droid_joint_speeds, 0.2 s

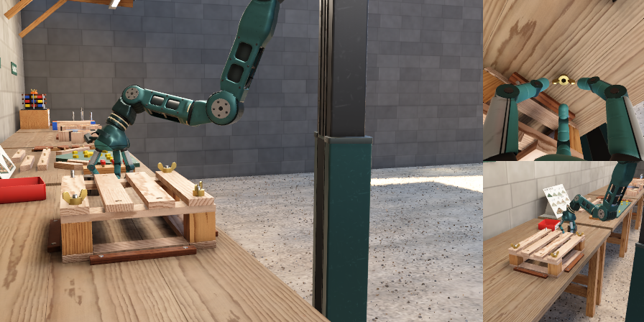R joints 14 14 89 28 -74 133, 509 -58 67, 0 0 -100, -85 -52 0, 54, tips 0 -36 152, 30 17 153, -30 17 153. Torso joints 812. Base. Camera 173 1365 306, -2 -99 -13, -100 2 0

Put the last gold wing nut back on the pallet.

[-0.01, -0.01, -0.50, 0.06, 0.47, -0.21, 0.71, 0.000, 0.014, 0.001, -0.012, -0.008, 0.000, 0.014, -0.007, 0.000, 0.000, 0.000, 0.000, 0.00]
